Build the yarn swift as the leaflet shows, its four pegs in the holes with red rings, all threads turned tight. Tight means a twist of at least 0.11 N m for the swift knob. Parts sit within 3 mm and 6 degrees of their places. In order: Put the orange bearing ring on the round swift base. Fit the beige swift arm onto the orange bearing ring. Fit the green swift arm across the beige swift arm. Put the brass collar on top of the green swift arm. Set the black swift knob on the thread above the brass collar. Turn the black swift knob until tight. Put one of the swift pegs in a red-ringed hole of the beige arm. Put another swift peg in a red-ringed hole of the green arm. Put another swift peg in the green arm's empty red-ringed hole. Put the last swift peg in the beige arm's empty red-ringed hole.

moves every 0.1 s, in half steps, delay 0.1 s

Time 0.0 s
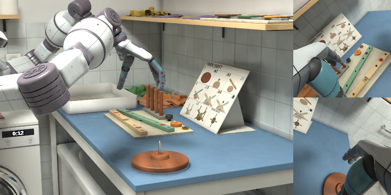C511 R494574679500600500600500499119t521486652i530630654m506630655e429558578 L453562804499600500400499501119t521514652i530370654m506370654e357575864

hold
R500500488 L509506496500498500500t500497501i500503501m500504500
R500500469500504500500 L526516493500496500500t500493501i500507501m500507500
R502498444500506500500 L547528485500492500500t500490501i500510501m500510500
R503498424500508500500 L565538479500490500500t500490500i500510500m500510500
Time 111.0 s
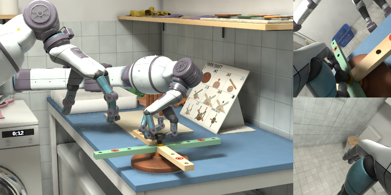C511 R464567540500600500587500450119t521486652i530630654m506630655e347572523 L510617651507596474596501528017t525468633i526417635m509444579e450575739

hold
hold
hold
Lt500497499i501504499
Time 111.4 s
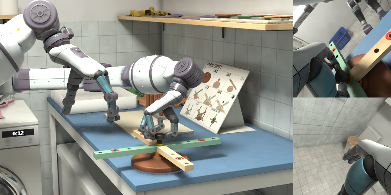C511 R464567540500600500587500450119t521486652i530630654m506630655e347572523 L510617651506597476597500525017t525468633i526417635m509444579e450575735

Lt500501500i500500501
Li500499500
Lt500501500
Lt500501500i500499500
Lt501502500i500498500
Lt500506501i499494499m500501502
Lt500507501m500501507
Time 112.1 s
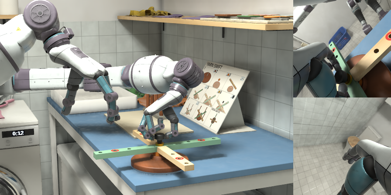C511 R464567540500600500587500450119t521486652i530630654m506630655e347572523 L510617651506597476597500526020t525470633i526415635m509444579e450575735

Lt499502500i499497500m500502509
Lt499499499m500501509
L500500500500486500500m500500506
L500500500500466500500m500499504e504504554
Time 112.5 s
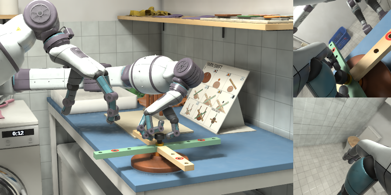C511 R464567540500600500587500450119t521486652i530630654m506630655e347572523 L510617651506597476597500526026t524475634i525410635m509446589e450575736

L502500504500444500500
L501498503498428499500e501508609
L501498503497416501500
L501498503496408500500e489490620
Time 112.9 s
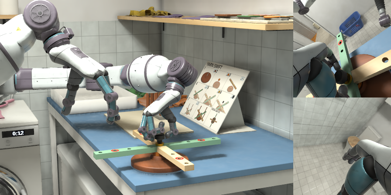C511 R464567540500600500587500450119t521486652i530630654m506630655e347572523 L511617652515597482581499559026t524474633i525410635m509445592e451576751

L500498500496408500500e483466607
L497498501496414500500e481444583
L497498501494422499500
L499498502495428497500e481434545
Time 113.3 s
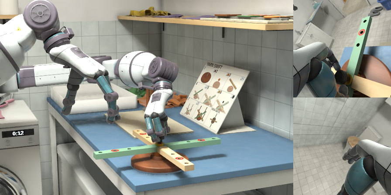C511 R464567540500600500587500450119t521486652i530630654m506630655e347572523 L512617652523597495528498596026t524474633i525410635m509445592e448569771

L499502502497432498500
L500500500498434499500e482418506
L499500502498434499500
L497498501498436499500
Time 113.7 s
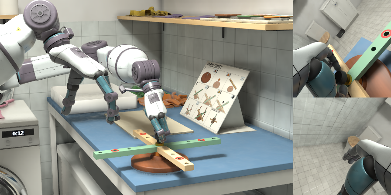C511 R464567540500600500587500450119t521486652i530630654m506630655e347572523 L512618653523597506477499597026t524474633i525410635m509445592e445554776

L497498501498436499500e500482481
L499500502499428497500e514532478
L502502504499416497500e522556464
L502502501501406498500
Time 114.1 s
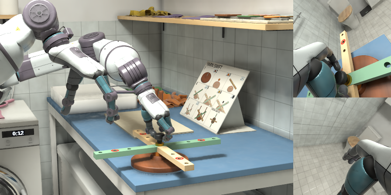C511 R463567540500600500587499450119t521486652i530630654m506630655e347572523 L511617654518597514440499580026t524474633i525410635m509445592e444549772

L499498497501400498500
L495496497504398498500e507478394
L496498500504398498500
L498500499504402498500e498480386
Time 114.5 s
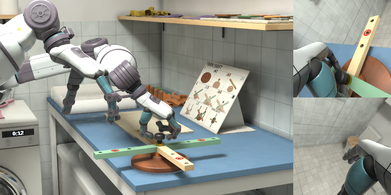C511 R464567540500600500587500450119t521486652i530630654m506630655e348572523 L510617655502597522401499515026t524474633i525410635m509445592e447552757

L500502500503408499500
L498496499503422499500
L497502501504438500500
L498500499504458500500
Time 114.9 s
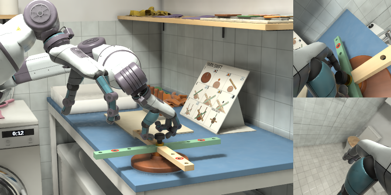C511 R464567540500600500587500450119t521486652i530630654m506630655e347571523 L509617655488597519413499451026t524474633i525410635m509445592e447551737

hold
L499498502503494499500
L499498502
hold
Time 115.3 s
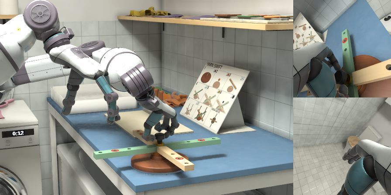C511 R464567540500600500587500450119t521486652i530630654m506630655e347571523 L509617655484597518424500435026t524474633i525410635m509445592e447554731

Lt500496500i500504500
Lt500495500i501505500
Li501505500
Lt500497500i501505500
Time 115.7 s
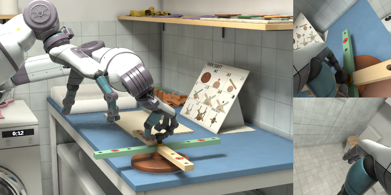C511 R464567540500600500587500450119t521486652i530630654m506630655e347571523 L509617655484597519424500435021t524471633i525413635m509445592e447553731

Lt500503500i500505500
Lt500501499i500501499
Lt500497498i500503498m500500498
Lt500493498i501507497m500501496
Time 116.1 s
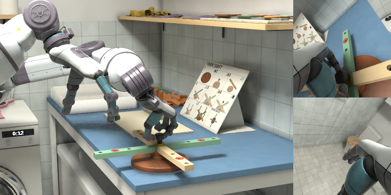C511 R464567540500600500587500450119t521486652i530630654m506630655e347571523 L509617655484597519424500435020t524471633i526417635m509445592e447553731

L498500499500510500500t500493498
L500500500500526500500t501492498i502509497m500500496
L503500499500548500500m500500496
L503500499500566500500m500500496
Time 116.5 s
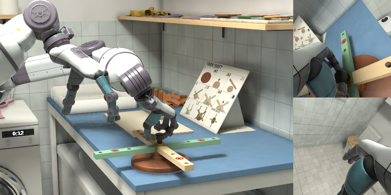C511 R464567540500600500587500450119t521486652i530630654m506630655e347571523 L509617655486597520419500442016t524468632i526417635m509446588e447553733

L503500499500582500500i501509497m500500496e500484587
L503500499500594500500m500500496
L504500498499602502500e496500608
L504500498499604502500i502510497m500499497
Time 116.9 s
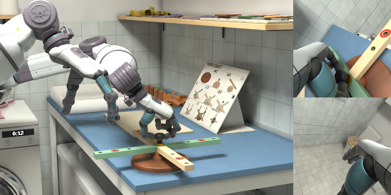C511 R464567540500600500587500450119t521486652i530630654m506630655e347572523 L510617655497597525401500487016t524468633i526417635m509446583e447550750

L501500498497600501500e492526603
L502502497497594501500e490520584
L500502496498588503500e488512565
L500500496498578503500e487488544
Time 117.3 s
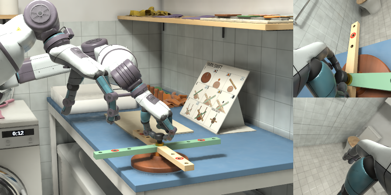C511 R464567540500600500587500450119t521486652i530630654m506630655e347572523 L511617655516597520423500564016t524468633i526417635m509445580e446553769

L500502496498570503500e492496528
L499500497499566502500
L499502497499566502500
L499502497499568502500e512566500
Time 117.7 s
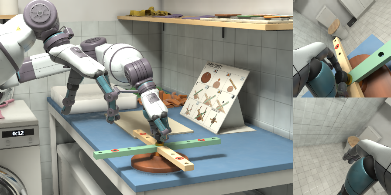C511 R464567540500600500587499450119t521486652i530630654m506630655e347572523 L512617654523597509467499594016t524468634i526418635m509445580e445554777

L499502497499568502500
L499502497502572501500
L499502497502576501500
L499502497503582502500e518544429
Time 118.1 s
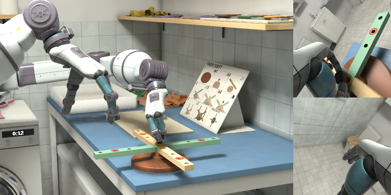C511 R464567540500600500587500450119t521486652i530630654m506630655e347571523 L512617653525597495517500599016t525468633i526418636m509445580e447569775

L499502497503590502500
L499502497503594502500e515512385
L498502499504590500500
L498502499504580500500
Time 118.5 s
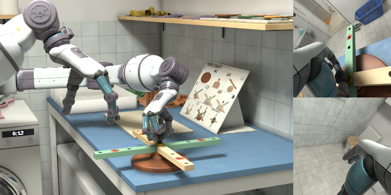C511 R464567540500600500587499450119t521486652i530630654m506630655e347572523 L511617652517597481572501569016t525468633i526418635m509445580e450576758

L498502499506564501500
L500502500506544501500
L500502500506522499500
hold
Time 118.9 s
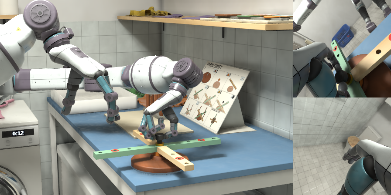C511 R464567540500600500587500450119t521486652i530630654m506630655e348572523 L510617651506596474596501528016t526468633i526417636m509445580e450575737

L499502502504500500500
hold
L500502500t500495499i501506498m500500499
Lt500499500i500502500m500500499
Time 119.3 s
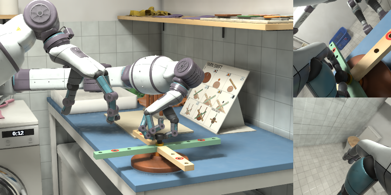C511 R464567540500600500587500450119t521486652i530630654m506630655e348572523 L510617651506597476597501525016t525468633i526418635m509445580e450575735

Lt500501500i500499500m500500501
Lm500500501
Lt500501500
L500502500t500501500i500499500
Lt501504500i500496500
Lt500507500i499493499m500501505
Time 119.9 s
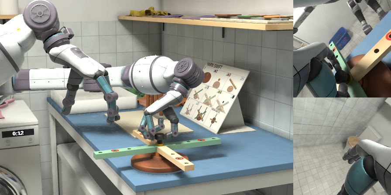C511 R464567540500600500587500450119t521486652i530630654m506630655e348572523 L510617651506597476597500525020t525470633i526415636m509445580e450575735

Lt499506500m500501508
Lt499501500i499498500m500501509
L500500500500494500500t499498500m500500507e501494510
L500500500500478500500e502498539
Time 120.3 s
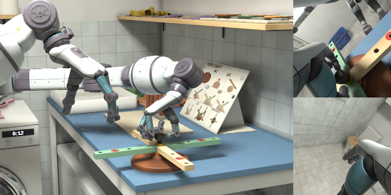C511 R464567540500600500587500450119t521486652i530630654m506630655e348572523 L510617651506597476597500526027t525475633i525409635m509446589e450575735

L502498501500456500500m500499503
L502500504498436499500
L502500504498422499500e497506618
L501498503497410501500
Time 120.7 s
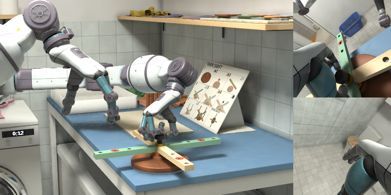C511 R464567540500600500587500450119t521486652i530630654m506630655e347572523 L511618651515597482581499558026t524474633i525410635m509445593e451576747

L499496502496406500500e486482616
L499498502494412499500e481454599
L499498502494418499500
L499496502497424498500
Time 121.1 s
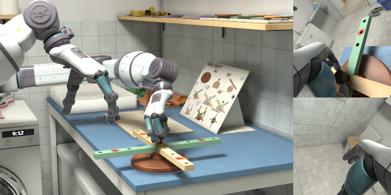C511 R464567540500600500587500450119t521486652i530630654m506630655e347572523 L512618652523597495529499596026t524474633i525410635m509445593e448570769

Re499502502 L496502502497430498500e483432532
L500500500497434498500
L499498502497434498500e484420499
L499498502498436499500
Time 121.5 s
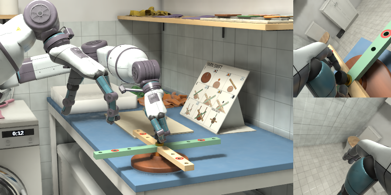C511 R464567540500600500587500450119t521486652i530630654m506630655e347571523 L512618653523597506478499598026t524474633i525410635m509445593e445556776

L499498502498436499500e492454483
L500498500498432499500e507504478
L502502501501422498500e518546471
L502502501501410498500e520540449
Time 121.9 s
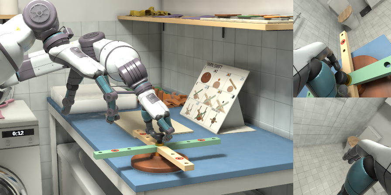C511 R463567540500600500587499450119t521486652i530630654m506630655e347572523 L511617654517597515435499576026t524474633i525410635m509445593e444547773

L500500500501402498500
L498494499502398497500e508478404
L497496498504398498500
L497498498504398498500e502486383
